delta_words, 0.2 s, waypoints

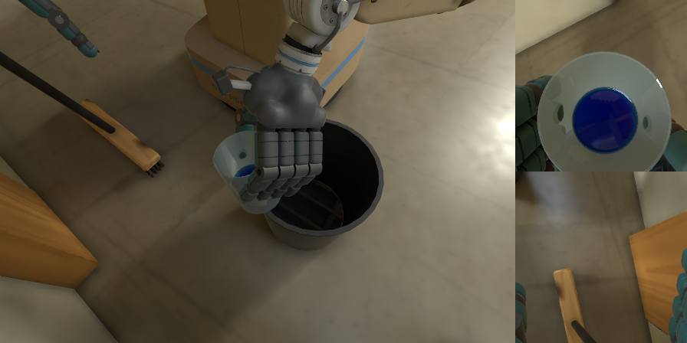R -433 337 427, 7 91 -40, -77 -20 -60, 156, tips 0 -96 181, 43 93 184, 14 93 184, -14 93 184, -43 93 184. L -31 439 244, -35 84 -42, -48 22 85, 84, tips 0 59 180, 43 -51 183, 14 -51 183, -14 -51 183, -43 -51 183. Camera 833, -6 88 47, 100 7 0

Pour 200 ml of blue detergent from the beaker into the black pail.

R right 0 tipaway 0i500500500m500500500r500500500l500500500 L left 38 down 5 near 4 tipaway 4 ccw 5 tipleft 6 close 15t500478498i500509499m500510499r500509499l500509499
